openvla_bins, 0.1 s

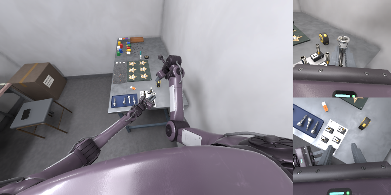R 96 -143 732, -25 26 93, 76 -54 36, 47. L 58 -7 812, 62 -51 59, 77 53 -36, 13. Camera 1593, 0 -58 -82

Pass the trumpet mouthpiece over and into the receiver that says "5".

128 128 128 128 128 128 108 128 128 129 126 129 127 0
